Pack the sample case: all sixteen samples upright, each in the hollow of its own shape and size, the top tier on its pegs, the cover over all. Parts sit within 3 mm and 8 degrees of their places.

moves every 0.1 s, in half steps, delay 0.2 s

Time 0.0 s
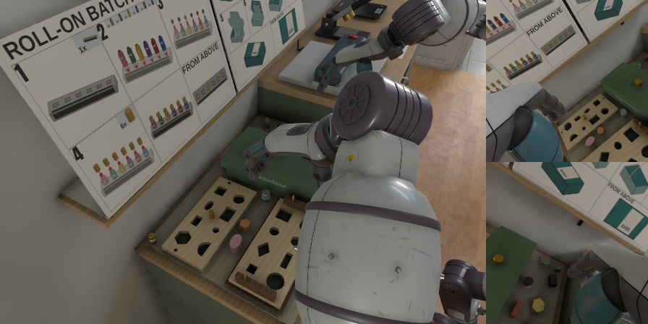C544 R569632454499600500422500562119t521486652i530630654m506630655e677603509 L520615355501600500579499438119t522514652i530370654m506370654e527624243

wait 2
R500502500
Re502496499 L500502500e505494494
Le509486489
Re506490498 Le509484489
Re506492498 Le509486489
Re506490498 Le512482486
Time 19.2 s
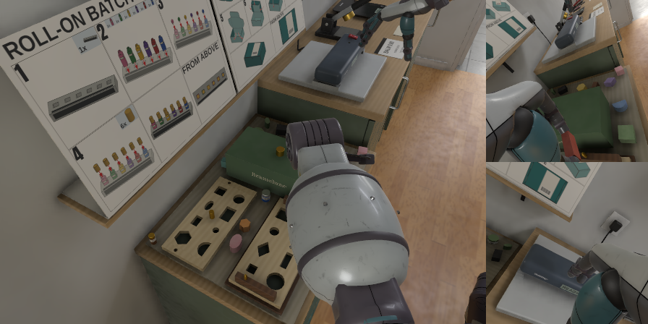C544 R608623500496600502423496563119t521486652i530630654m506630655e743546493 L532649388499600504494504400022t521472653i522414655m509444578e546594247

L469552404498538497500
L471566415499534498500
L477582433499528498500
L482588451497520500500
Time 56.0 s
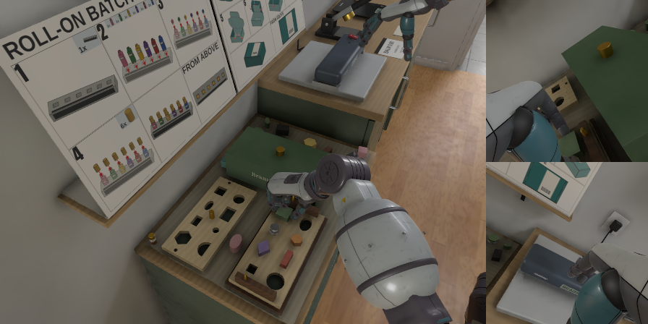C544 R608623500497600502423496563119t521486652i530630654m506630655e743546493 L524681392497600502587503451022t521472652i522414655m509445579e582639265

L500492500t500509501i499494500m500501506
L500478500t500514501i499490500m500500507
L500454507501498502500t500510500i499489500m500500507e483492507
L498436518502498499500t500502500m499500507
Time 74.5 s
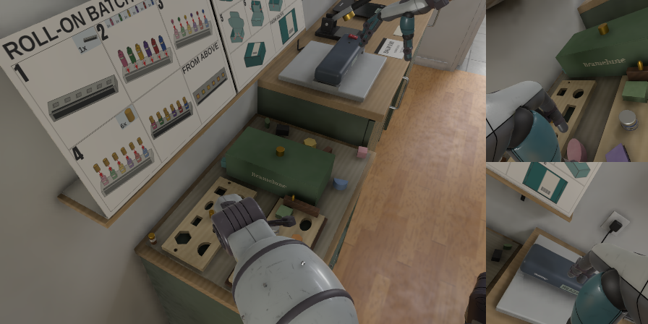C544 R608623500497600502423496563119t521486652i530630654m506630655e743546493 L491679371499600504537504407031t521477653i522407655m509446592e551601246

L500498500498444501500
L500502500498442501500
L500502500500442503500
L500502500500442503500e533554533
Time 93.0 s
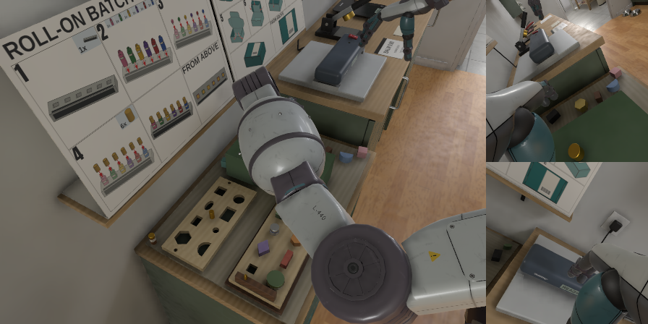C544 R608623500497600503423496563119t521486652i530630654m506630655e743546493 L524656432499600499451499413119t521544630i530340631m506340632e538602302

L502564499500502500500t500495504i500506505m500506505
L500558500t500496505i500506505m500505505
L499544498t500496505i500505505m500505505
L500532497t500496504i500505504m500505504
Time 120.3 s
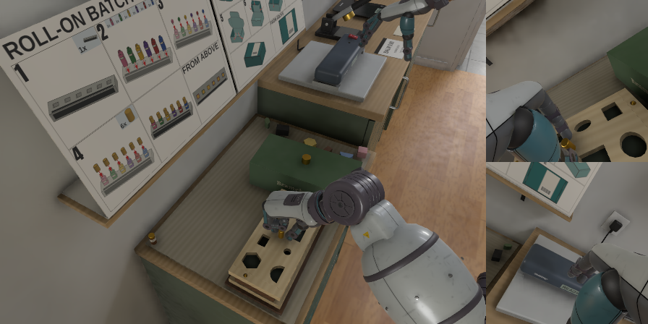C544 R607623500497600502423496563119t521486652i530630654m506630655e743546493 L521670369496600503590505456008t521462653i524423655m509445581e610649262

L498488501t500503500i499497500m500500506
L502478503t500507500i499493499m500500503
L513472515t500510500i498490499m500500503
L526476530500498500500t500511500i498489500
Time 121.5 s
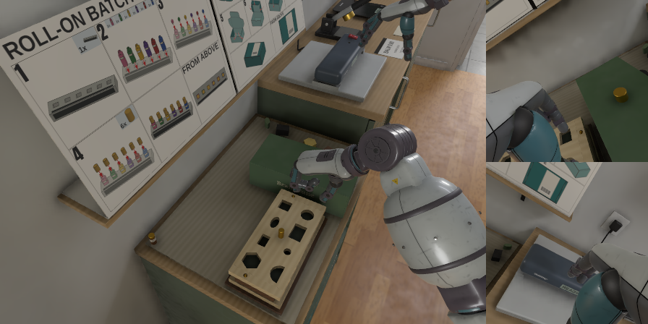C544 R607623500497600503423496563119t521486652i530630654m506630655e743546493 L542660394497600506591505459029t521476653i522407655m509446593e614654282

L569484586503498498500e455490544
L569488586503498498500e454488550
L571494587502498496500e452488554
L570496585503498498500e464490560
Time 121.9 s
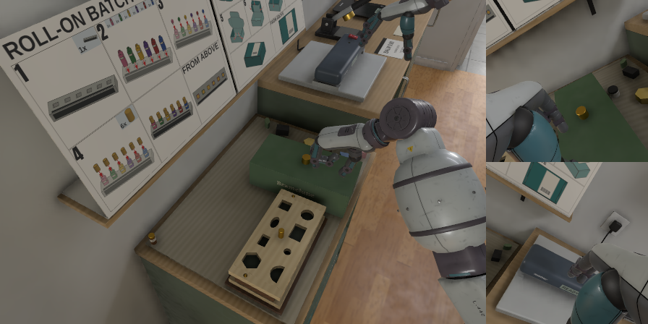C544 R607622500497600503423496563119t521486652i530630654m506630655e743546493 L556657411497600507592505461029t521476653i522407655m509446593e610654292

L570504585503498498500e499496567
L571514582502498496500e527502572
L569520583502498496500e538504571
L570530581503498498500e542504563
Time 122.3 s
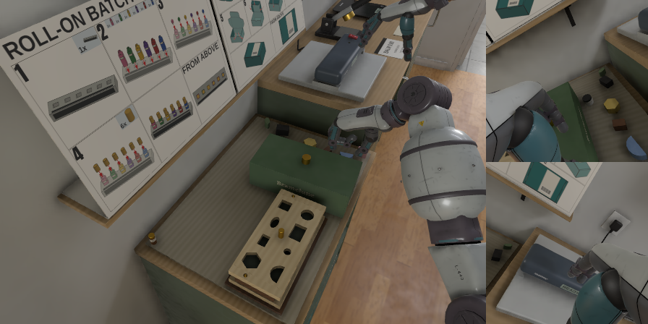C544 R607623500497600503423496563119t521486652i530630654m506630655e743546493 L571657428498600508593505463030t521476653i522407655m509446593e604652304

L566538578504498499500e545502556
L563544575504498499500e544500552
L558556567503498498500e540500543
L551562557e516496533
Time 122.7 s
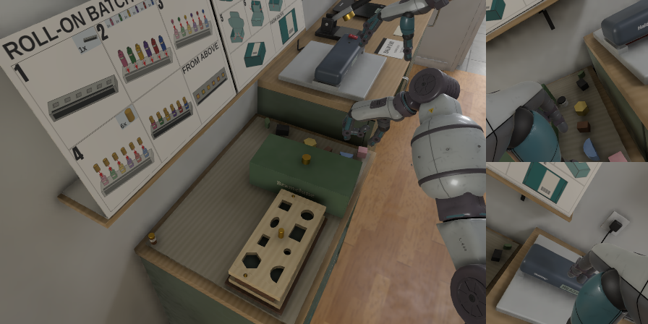C544 R607622500497600503423496563119t521486652i530630654m506630655e743546493 L585663444499600510593504465030t521476653i522407655m509446593e613653318

L535558542e486492515
L518548522e481494504
L505528507
L502512499502500499500
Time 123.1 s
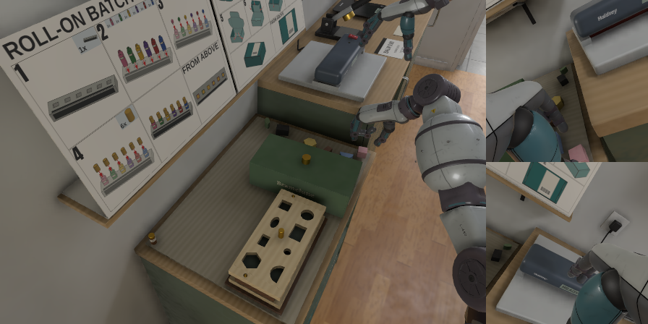C544 R608622500497600503423496563119t521486652i530630654m506630655e743546493 L594675455499599510594504466030t521476653i522407655m509446593e616652326

hold
hold
L498512497500498500500
L495526496
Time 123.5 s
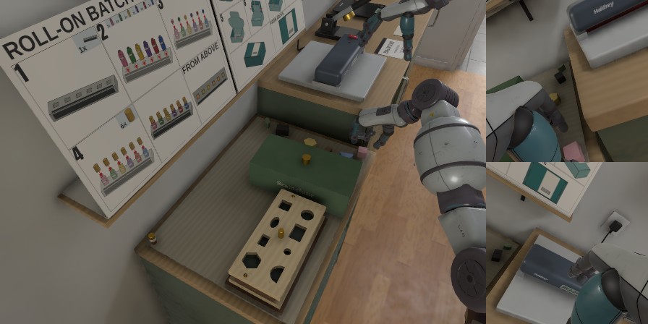C544 R608622500497600503423496563119t521486652i530630654m506630655e743546493 L595677455499599511594504466030t521476653i522407655m509446593e615652325

L495532493500498500500
L497528495500498500500
L498520497
L500514500
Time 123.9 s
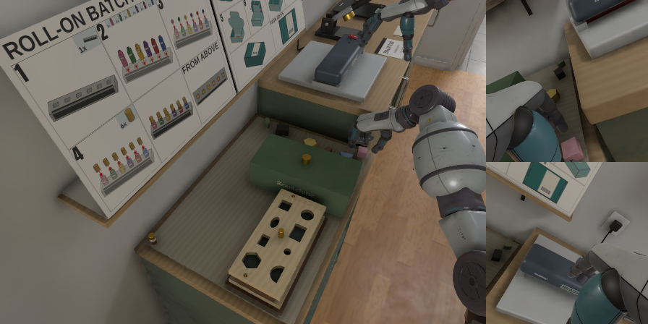C544 R607623500497600502423496563119t521486652i530630654m506630655e743546493 L594682454499599511594504467030t521476653i522407655m509446593e616652324

L500508500
hold
hold
Lt500498500i500502500
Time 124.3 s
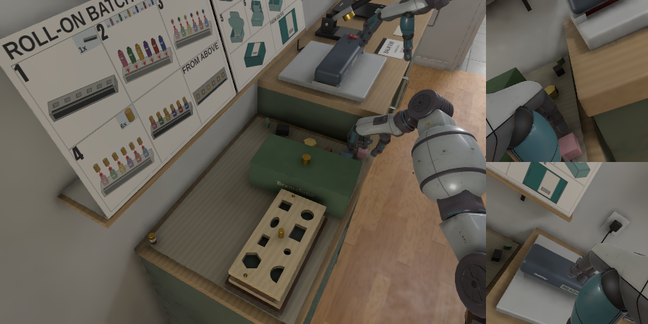C544 R608623500497600503423496563119t521486652i530630654m506630655e743546493 L594685454499599511594504467030t521476653i522407655m509446593e617653323

Lt500495500i500505500
Li500505500
Lt500496500i501505500
Lt500496500i501506500
Li501505500
Lt500496500i500505500
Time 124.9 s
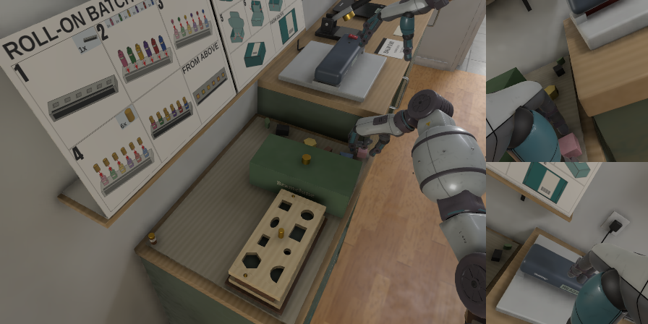C544 R608623500497600503423496563119t521486652i530630654m506630655e743546493 L594685454499599511594504467022t521472653i522412655m509446593e617653323

Lt500496500i500505500
Lt500496500i500505500
Lt500496500i501505500
Lt500499500i500502500
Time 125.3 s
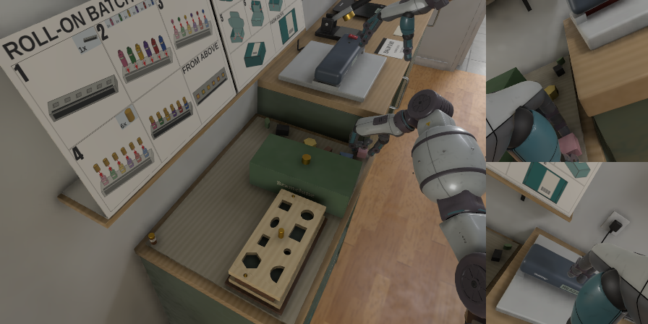C544 R608623500497600503423496563119t521486652i530630654m506630655e743546493 L594685454499599511594504467015t521467653i523419655m509446593e617653323

Lt500496499i501505499m500500499
Lt500493498i501508497m500501496
Lt501491498i502509497
Lm500500496
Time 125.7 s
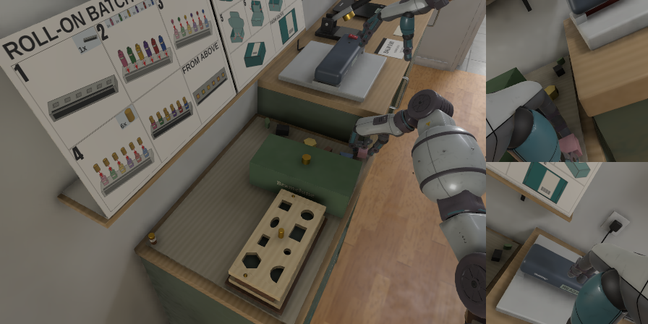C544 R608623500497600503423496563119t521486652i530630654m506630655e743546493 L594685454499599511594504467012t521466653i523421655m509446592e617652323

Lt501490498i501509498m500500496
Lm500500496
Lm500500496
hold
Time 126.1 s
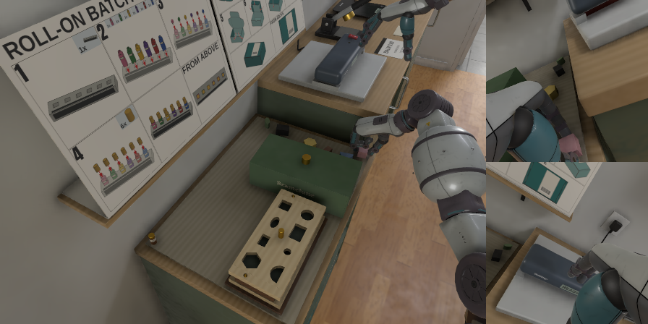C544 R608623500497600503423496563119t521486652i530630654m506630655e743546493 L594685454499599511594504467011t521465653i524422655m509446587e617653323

L500498500m500500496
L500490500
L500480500m500500497
L496458498m500499498e487496506
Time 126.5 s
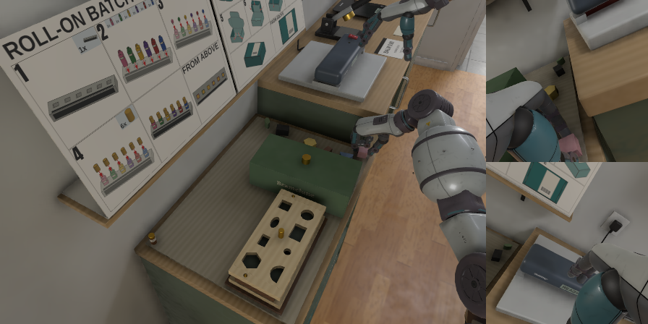C544 R608623500497600503423496563119t521486652i530630654m506630655e743546493 L594685454499599511594504467011t521465653i523422655m509446582e617653323

L493436493e481494508
L477416482m500498498e472494503
L464410467499502498500
L445418451499504498500
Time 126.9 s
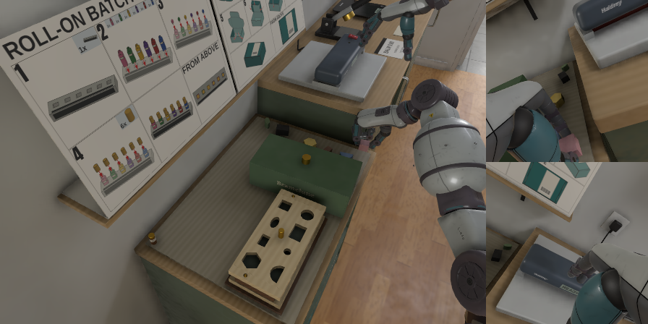C544 R608622500496600503423496563119t521486652i530630654m506630655e743546493 L593675453499599511594505467012t521465653i523422655m509445580e615652324

L433430437498506501500
L423450427498506501500e445494446
L418464423e442492436
L414480421499504498500e446492428
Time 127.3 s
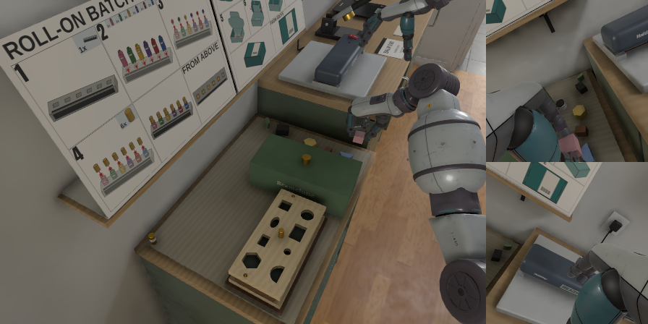C544 R608623500496600502423496563119t521486652i530630654m506630655e743546493 L581659443499599511593504464012t521465653i523422655m509444578e608651320

L416488423499506498500e454490422
L416498420e458488417
L414500421500504500500e459484414
L416506420500504500500e462484412
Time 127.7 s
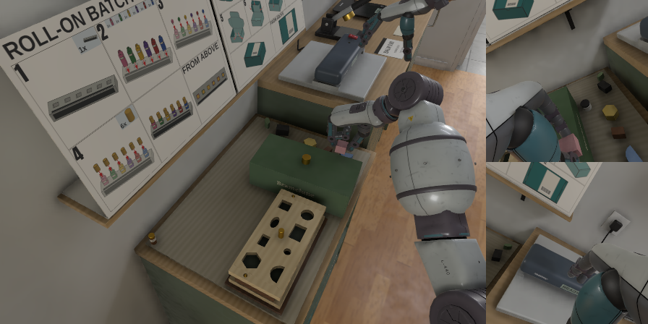C544 R607623500497600502423496563119t521486652i530630654m506630655e743546493 L564655427501599510592503461012t521465653i523422655m509444578e597650305

L414510421498506501500e465480412
L414510421500506500500e467476413
L414510421500506500500e469472412
L416508420500506500500e469468412
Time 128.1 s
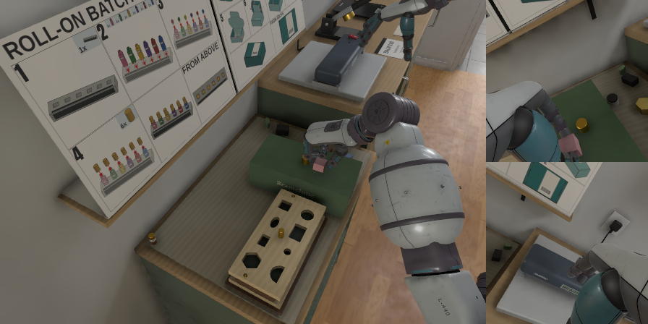C544 R607623500496600503423496563119t521486652i530630654m506630655e743546493 L546657411501600510591503458012t521465653i523422655m509444578e589646288

L419506425501508502500e470466416
L435514440501508502500e478470432
L458532459500506500500
L478542479
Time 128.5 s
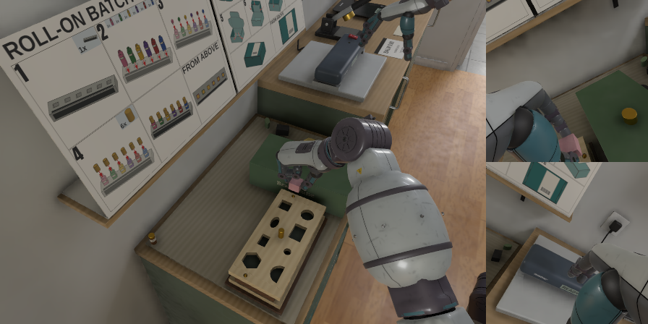C544 R607623500496600503423496563119t521486652i530630654m506630655e743546493 L529659395502599510589503454012t521465653i523422655m509444578e582639270

L491548491500502500500
L499532498
L500514500
Lt502490498
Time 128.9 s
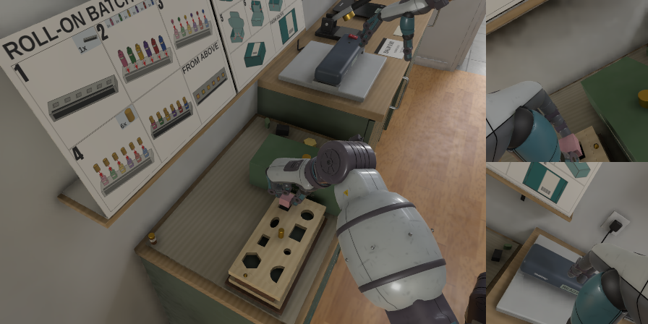C544 R608623500497600502423496563119t521486652i530630654m506630655e743546493 L525667391503599510587503452012t521465653i523422655m509444578e582638263

hold
hold
L498504501499496498500
L498508501497492500500
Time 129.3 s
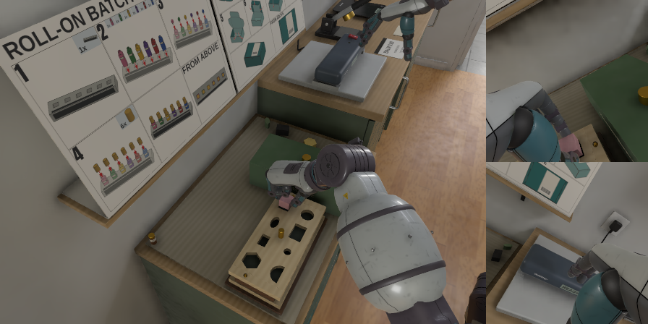C544 R607623500497600503423496563119t521486652i530630654m506630655e743546493 L525668391502599510588503452012t522465653i523422655m509444578e583638263

L500510503
L501510502
L500510500
L499510498
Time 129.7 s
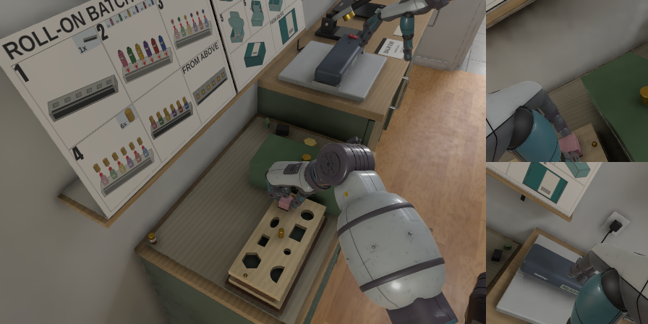C544 R608623500497600502423496563119t521486652i530630654m506630655e743546493 L525669392502600509589502455012t522465653i523422655m509444578e583639265

hold
hold
hold
L500500500t501493498i501507498
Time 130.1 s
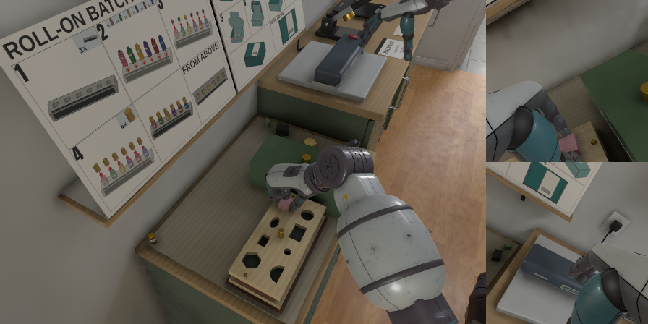C544 R608623500497600503423496563119t521486652i530630654m506630655e743546493 L524671391502600509589502455012t522465653i523422655m509444578e584639265

L502502499t500498500i500502500
Lt500501500i500499500
hold
Lt500501500
Lt500502500i500500499
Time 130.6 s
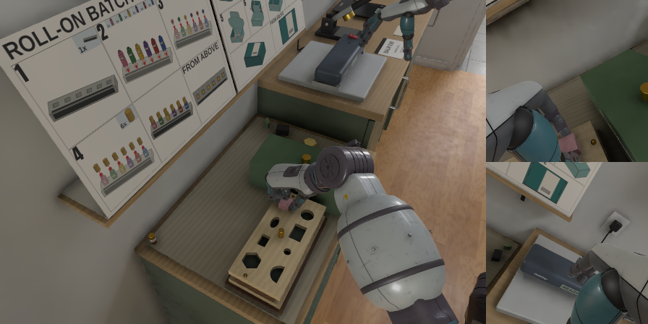C544 R608622500497600503423496563119t521486652i530630654m506630655e743546493 L525671391502600509589502455013t522466653i523420655m509444578e584639264

Lt500504500i500498500
Lt500506500i499496500
Lt500506500
L500498500i500499500
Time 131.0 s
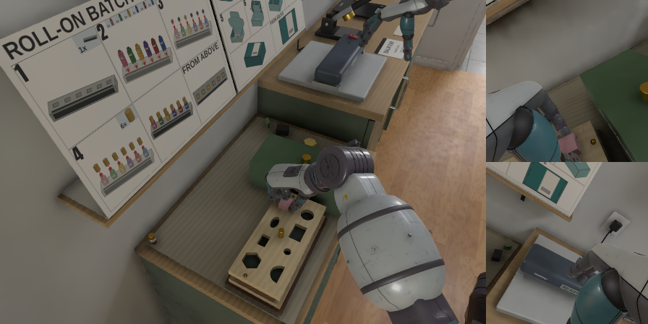C544 R608623500497600502423496563119t521486652i530630654m506630655e743546493 L525671391502600509589502455015t522467653i523419655m509444578e584639264

L500488500t500507500i499496500m500501505
L500476503t500508500i499493500m500502509
L500466517502498499500t500508500i499490500m500501510
L501462539503496498500t500508500i499489499m500500508
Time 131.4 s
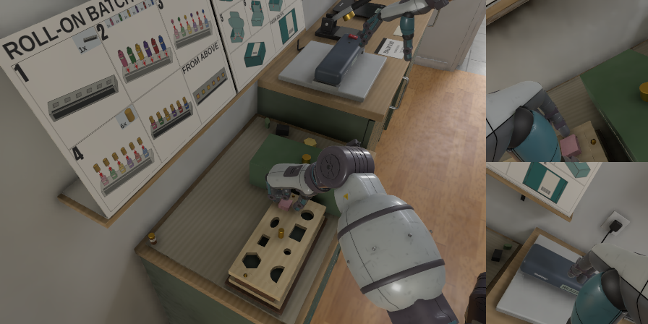C544 R608623500497600502423496563119t521486652i530630654m506630655e743546493 L525670391502600509589502455023t522473653i523415655m509444579e584639264

L504462568503494498500t500507500i500490499m499500506
L506466594506492498500t500504500i500494500
L507474610506490498500e493514611
L507478613508490497500m500500501e494510612
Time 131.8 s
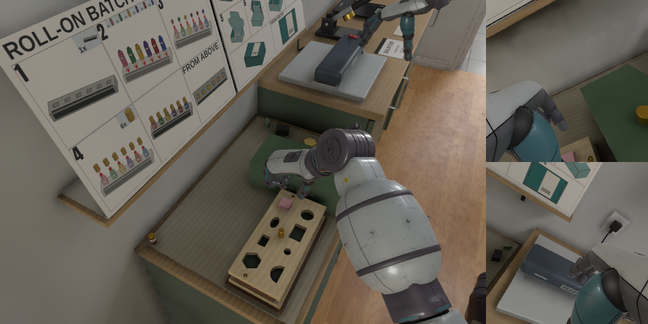C544 R607622500497600503423496563119t521486652i530630654m506630655e743546493 L525663399503599511590502457039t521483653i521402654m509446591e582640273

L507478613508490497500e497506613
L508480612508490497500
L508480612507490500500
L508486612507490500500e505490604
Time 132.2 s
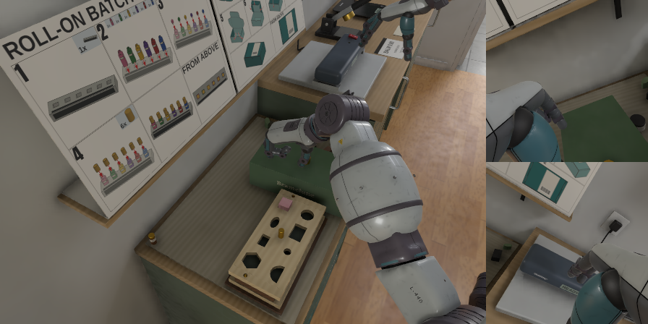C544 R608623500497600502423496563119t521486652i530630654m506630655e743546493 L527658422504599516593502463042t521485653i521400655m508446593e581643296

L511494615509490499500e477472588
L510502618509490499500e448454572
L508516615509490499500e442448566
L507530610509490499500e473462573
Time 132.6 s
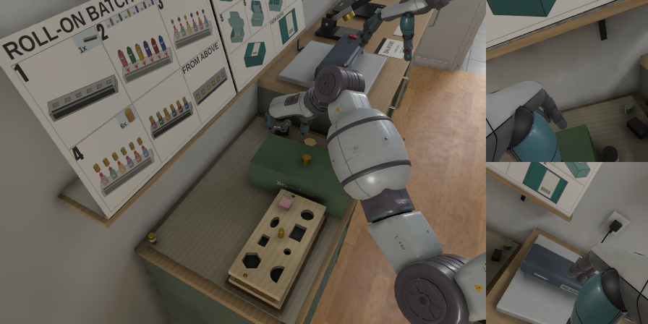C544 R608622500497600503423496563119t521486652i530630654m506630655e743546493 L529654445504598521595502470042t521485653i521400655m508446593e580640317

L507546603509492499500e510480579
L511556598507492500500e530490580
L510568586507492500500e534492572
L508576573507494500500
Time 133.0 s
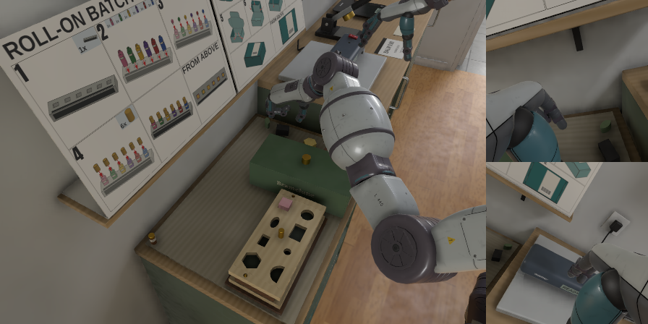C544 R607623500497600503423496563119t521486652i530630654m506630655e743546493 L531659468504596526597502477042t521485653i521400655m508446593e575632333

L504574547
L501560522504498502500
L501536504
hold
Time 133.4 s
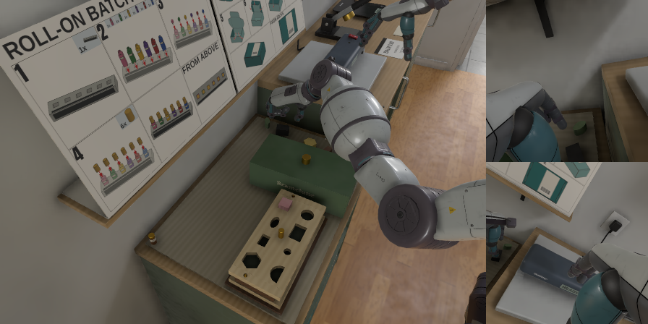C544 R608623500497600503423496563119t521486652i530630654m506630655e743546493 L532673483503596529598503481042t521485653i521400655m508446593e581630347

hold
hold
L500502500
hold
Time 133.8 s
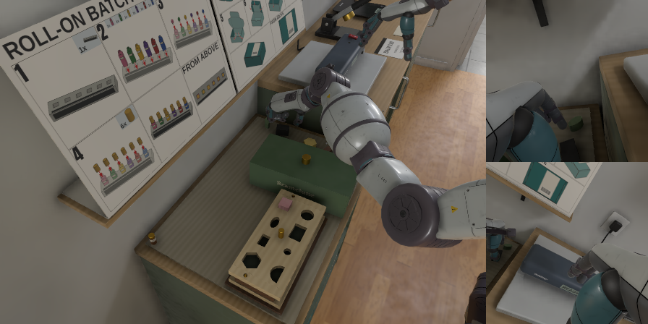C544 R607622500497600503423496563119t521486652i530630654m506630655e743546493 L532677484502595530598504481042t521485653i521400655m508446593e583631347

hold
L497502500
hold
hold
hold
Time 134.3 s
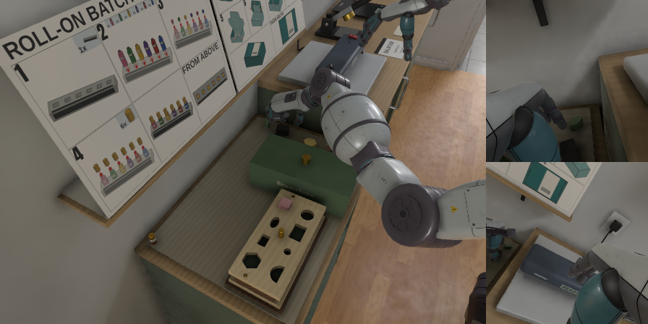C544 R608623500497600503423496563119t521486652i530630654m506630655e743546493 L532677484502595530598504482042t521485653i521400655m508446593e583631347

L502512499t500496500i500503500
L500522497t500495500i500505500
L499528496t500495500i500505500
L498524497498500501500t500496500i500505500
L499520498t500496500i500505500
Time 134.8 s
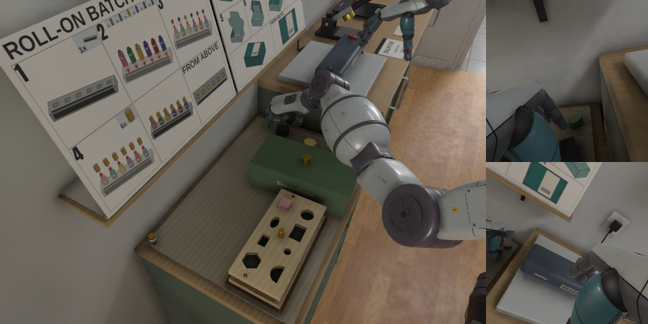C544 R608623500497600503423496563119t521486652i530630654m506630655e743546493 L532680484502595530598504481038t521482653i521402655m508446593e583631347

L501514502500500500500i500505500
Lt500497500i501505500
L500502500t500496500i501505500
Li501505500
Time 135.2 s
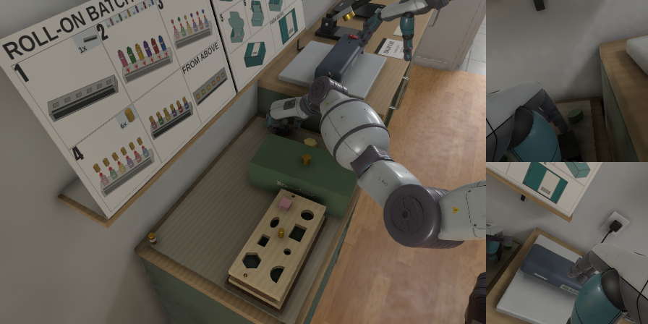C544 R607623500497600503423496563119t521486652i530630654m506630655e743546493 L532684483502595530598504481030t521477653i522408655m508446593e584631347

Lt500496500i500505500
Lt501500500i500501500
Lt500496499i500504499m500500499
Lt501493499i501508498m500501496
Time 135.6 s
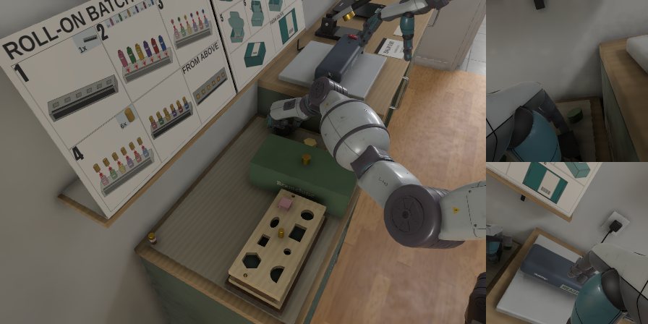C544 R607623500497600503423496563119t521486652i530630654m506630655e743546493 L532684483502595530598504481025t521474653i523413655m508446593e584632347

L500492500t500491499i501509498
L500480500m500500496e490494497
L499456496500502500500t500490499i501509499m500500496e483494490
L498434487500506500500m500500496e476496480
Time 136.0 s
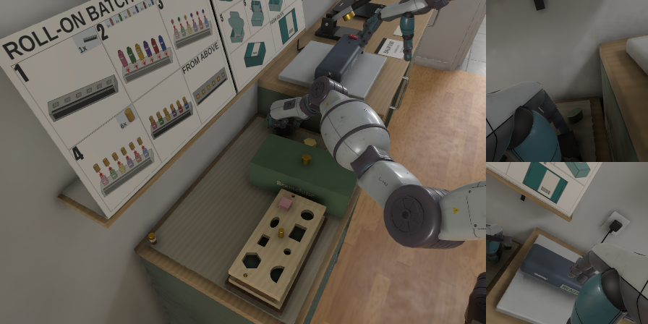C544 R607623500497600502423496563119t521486652i530630654m506630655e743546493 L532683483502595530598504481023t521474653i523414654m508447589e584632347

L497418465500514500500m500500496e466502453
L495410442500524500500i501509498m500500496e452502426
L494418419499536498500
L493432404499544498500t501491498m500500496
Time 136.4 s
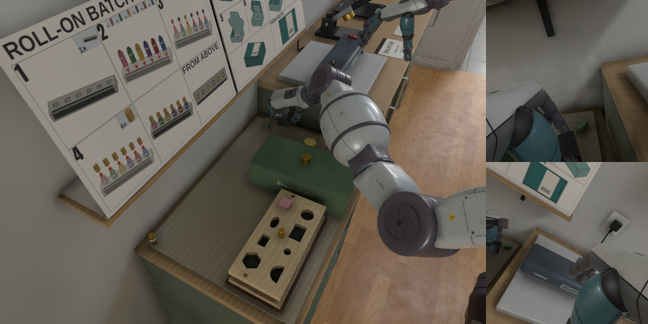C544 R608623500496600502423496563119t521486652i530630654m506630655e743546493 L532670479503595530597504475023t521473653i523414655m508446584e579631342

L494450391500546497500
L496462387500548497500
L496476385500548497500m500498499e441474362
L496482385500548497500
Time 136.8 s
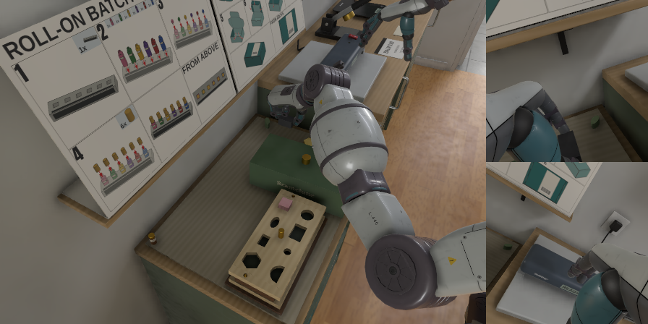C544 R607623500497600502423496563119t521486652i530630654m506630655e743546493 L531657459512595527586504449023t521473653i522414655m508446580e568631320

L495492383500546497500
L495496383500544497500
L495500383499544498500
L497502382498544497500
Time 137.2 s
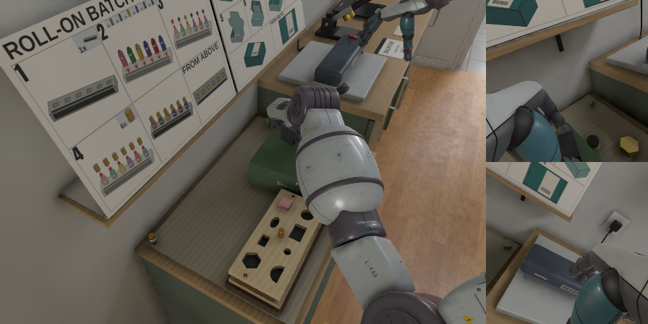C544 R607623500496600502423496563119t521486652i530630654m506630655e743546493 L530655435520596522565504424024t521473653i522414655m508444579e557625293

L497506382499544496500
L495510383499546496500
L496510385500548497500
L496510385500550497500
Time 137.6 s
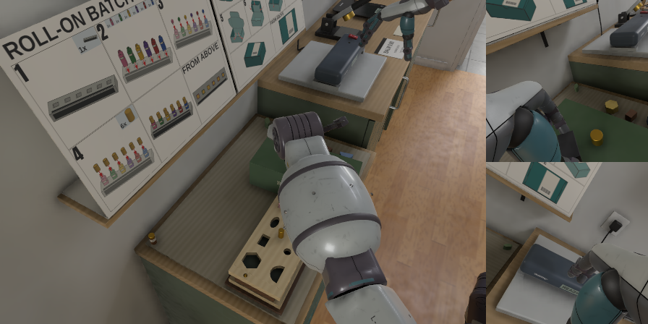C544 R608623500496600502423496563119t521486652i530630654m506630655e743546493 L530655411526596514539503408024t521473653i522414655m508444579e552615269

L498510386499554496500
L497508392498558497500
L498506408498562497500
L498506425498562497500
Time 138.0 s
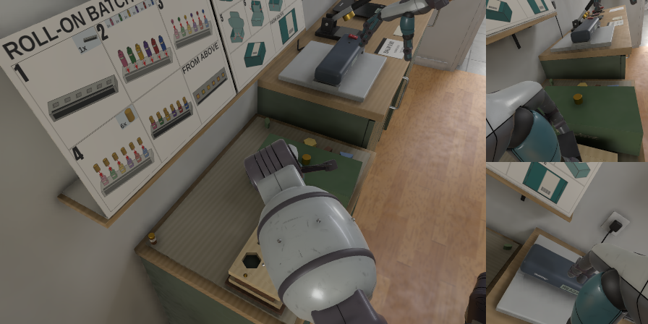C544 R608623500496600503423496563119t521486652i530630654m506630655e743546493 L530657388530595504505503400024t521473653i522414655m508444579e550604253

L498518445498558497500
L498532460498552497500
L501546477498536497500
L500546490499518498500
